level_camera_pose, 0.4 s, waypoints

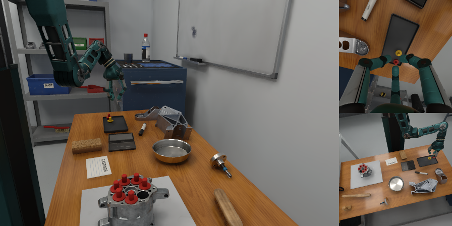R -269 277 1067, 1 100 -2, -99 1 -12, 23, tips 0 -20 153, 17 10 152, -17 10 152. Base. Camera 427, 1 31 95, 100 -3 0
R433569517501600498401501488023t500500500i500500500m500500500 B500500500

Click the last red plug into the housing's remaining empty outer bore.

R420584532500600500407500463023m501500500
